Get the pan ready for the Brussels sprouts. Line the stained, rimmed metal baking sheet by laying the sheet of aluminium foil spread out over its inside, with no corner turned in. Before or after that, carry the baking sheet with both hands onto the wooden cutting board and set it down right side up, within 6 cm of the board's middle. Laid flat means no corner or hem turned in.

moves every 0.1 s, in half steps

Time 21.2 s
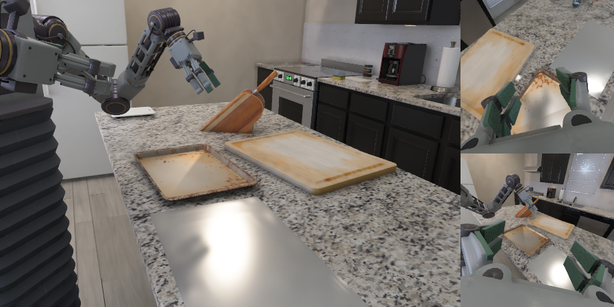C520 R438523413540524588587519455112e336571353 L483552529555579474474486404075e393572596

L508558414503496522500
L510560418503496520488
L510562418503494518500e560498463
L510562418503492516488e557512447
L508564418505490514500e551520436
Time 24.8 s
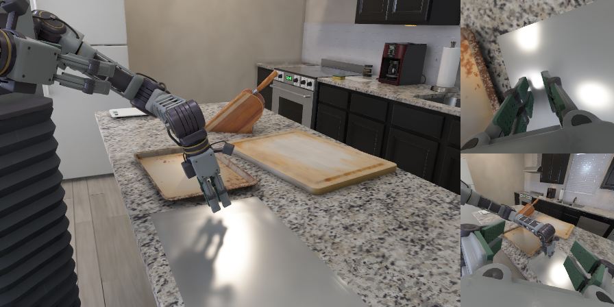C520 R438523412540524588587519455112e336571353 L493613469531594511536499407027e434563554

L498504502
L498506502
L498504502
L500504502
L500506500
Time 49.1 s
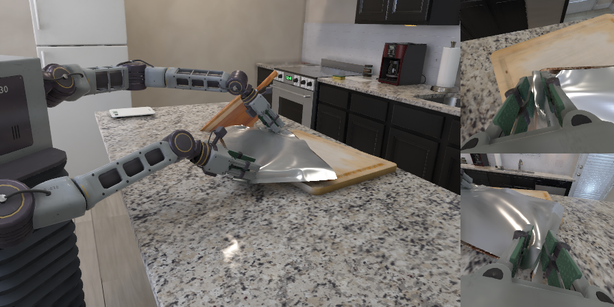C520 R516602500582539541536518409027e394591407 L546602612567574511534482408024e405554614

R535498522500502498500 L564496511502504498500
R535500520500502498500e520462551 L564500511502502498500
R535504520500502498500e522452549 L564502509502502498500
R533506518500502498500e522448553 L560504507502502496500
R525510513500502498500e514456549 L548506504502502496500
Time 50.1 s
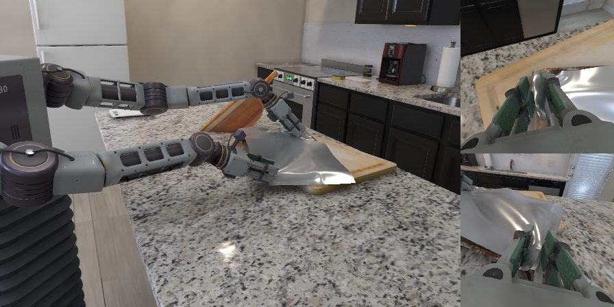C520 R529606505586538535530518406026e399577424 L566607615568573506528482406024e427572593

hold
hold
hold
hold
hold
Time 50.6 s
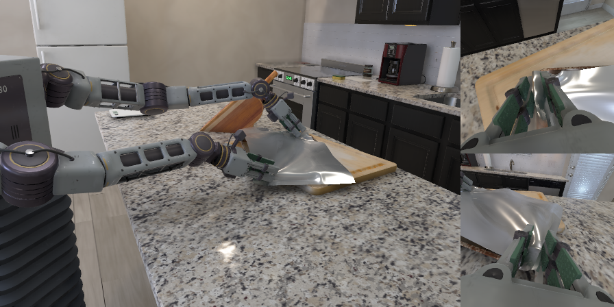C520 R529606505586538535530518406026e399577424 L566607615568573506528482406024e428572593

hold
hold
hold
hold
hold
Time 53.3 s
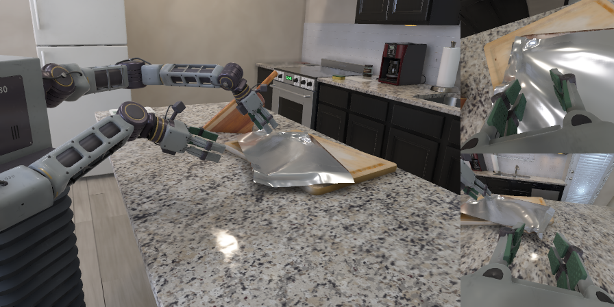C520 R487582488585538537533518407057e391581383 L532596589558579520538496408060e405553614

R408476462e471500443 L427492425506500504506
R425484469e476500457 L431492423506502502500
R449490480 L436496419506504498504
R474496489 L440502415506506496500
L446506413506510492503
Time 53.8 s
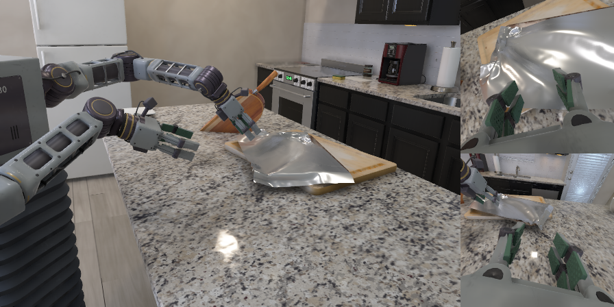C520 R473580483585538537533518407057e385581372 L515595568560577523535501406069e400546616

L452512414505514486500
L458518414505516482500
R496496500 L466524420505518478500
L475528433505518474500
L484526451503518476500
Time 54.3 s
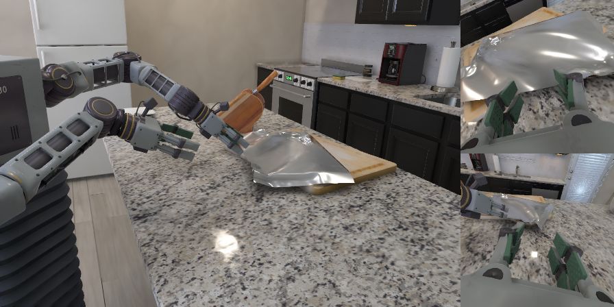C520 R473580483585539537532518407057e385581372 L507602549576563517521501402071e400546616

L490522465503516480500
L493516480503512484500
L501512488501508488500
L516504501
L532500509500502498500
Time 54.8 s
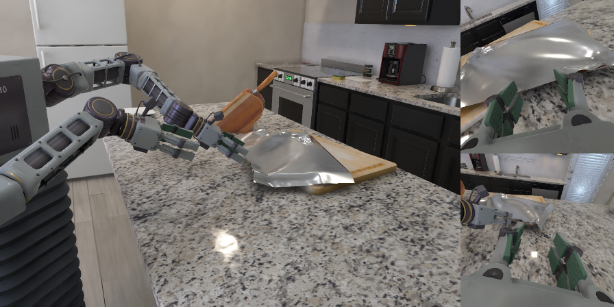C520 R473580483585539537532518407057e385581372 L509606545583554511513500401071e401547616

L541496516
L545496518
L545494520
L541494518
L537496516
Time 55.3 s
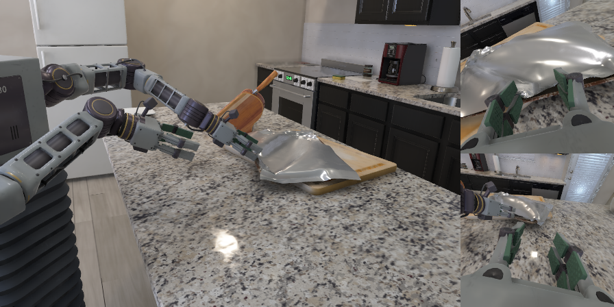C520 R473580483585539537532518407057e385581372 L520606550583554511513500401071e403553615

L529500513
L520500509
L510500504
hold
L498498500
hold
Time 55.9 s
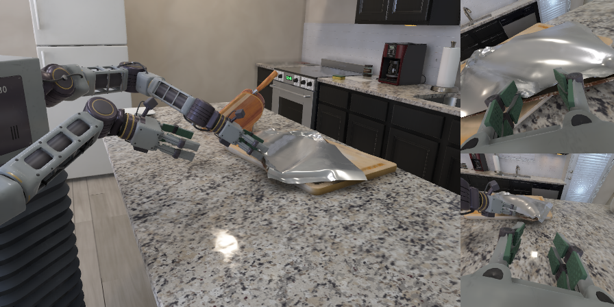C520 R473580483585539537532518407057e385581372 L524606552583554511513500401071e405555614

hold
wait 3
L476494497
L454486494
L434466493
L428448491
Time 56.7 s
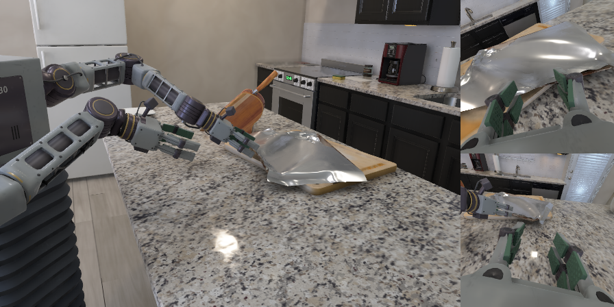C520 R473580483584539537532518407057e385581372 L515602551583554511513500401071e401548616

L430432491
L438424493
L446420496e458446506
L450422496
L456436496
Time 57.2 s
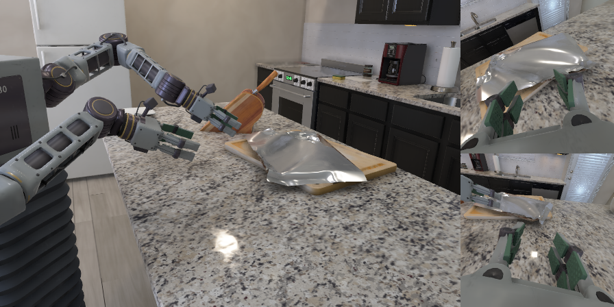C520 R473580483585539537532518407057e385581372 L501584550583554511513500401071e389530617

L464456496
L478474497
hold
hold
hold
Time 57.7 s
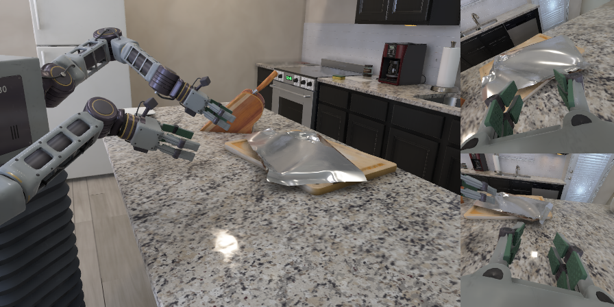C520 R473580483584539537532518407057e385581372 L497580549583554511513500401071e385526617

hold
hold
hold
hold
hold
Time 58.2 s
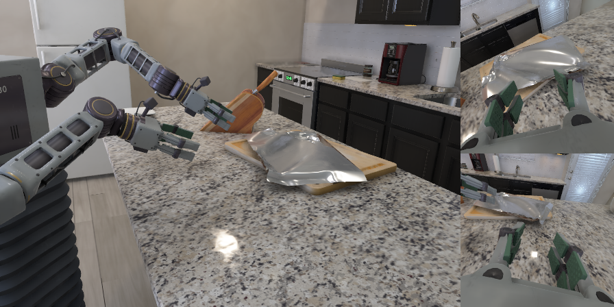C520 R473580483585539537532518407057e385581372 L497580549583554511513500401071e385526617

hold
hold
hold
hold
hold
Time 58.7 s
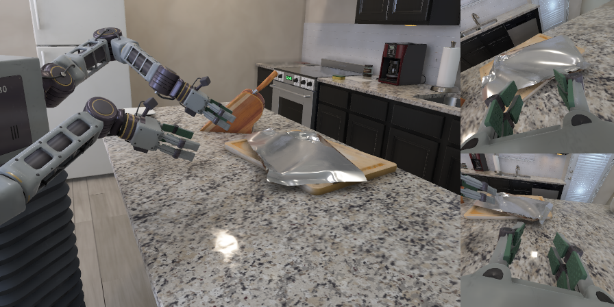C520 R473580483585539537532518407057e385581372 L497580549583554511513500401071e385526617

done
